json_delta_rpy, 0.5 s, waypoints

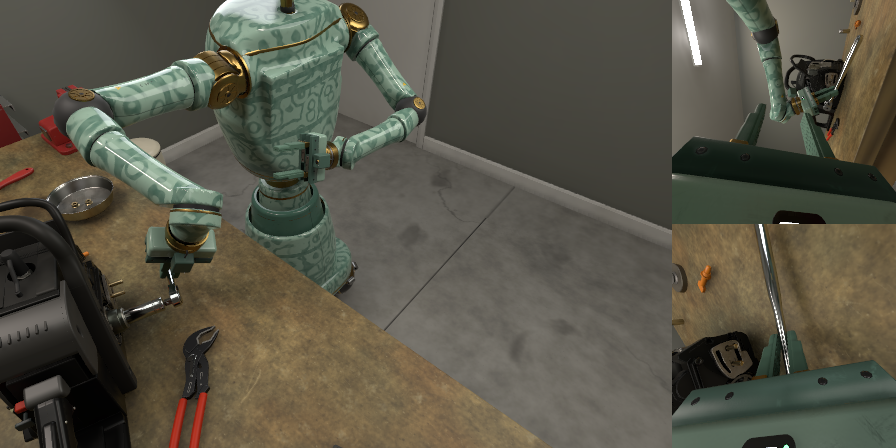R 325 -573 934, -46 -22 -86, 39 82 -42, 12. L 315 -261 1018, -10 -94 31, 18 -33 -93, 50. Camera 922 -755 1537, -49 55 -68, 75 66 -2

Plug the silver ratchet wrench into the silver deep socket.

{"right": {"position": {"x": -0.8, "y": -2.9, "z": 0.8}, "rotation": {"roll": -0.1, "pitch": 0.2, "yaw": 0.0}, "grip": 0.00}, "left": {"position": {"x": 0.0, "y": 0.3, "z": 0.2}}}
